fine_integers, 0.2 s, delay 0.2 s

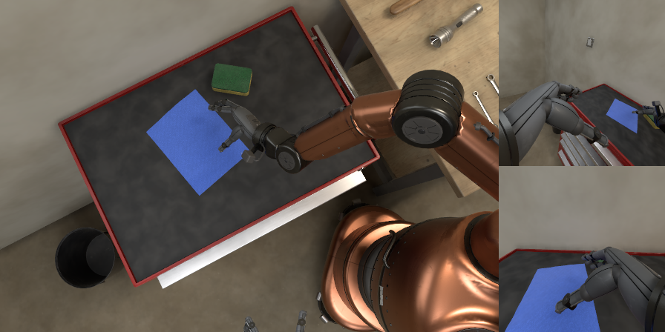R 681 -204 88, 71 35 -62, 49 -87 8, 81, tips 13 -10 103, 18 89 104, 3 90 105, -12 90 103. L 442 140 258, 37 -79 -48, -91 -42 -2, 81, tips 13 10 103, 18 -89 104, 3 -89 105, -11 -90 102. Camera 522 2 1103, 6 -14 -99, -95 -30 -2
68068,-20409,8850,-25881,-7355,-12906,8060,1259,-1041,10327,1775,8899,10427,342,8968,10525,-1193,9001,10254,44195,14032,25820,19453,-12606,11666,8060,1260,1026,10333,1776,-8897,10428,332,-8946,10526,-1057,-9014,10208

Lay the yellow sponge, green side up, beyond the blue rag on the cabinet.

65739,-29051,9973,-27151,-5999,-13465,8060,1251,-1032,10330,1776,8896,10428,329,8961,10529,-1035,9057,10252,44201,13996,25808,19457,-12608,11663,8060,1260,1026,10333,1776,-8897,10428,332,-8946,10526,-1057,-9014,10208
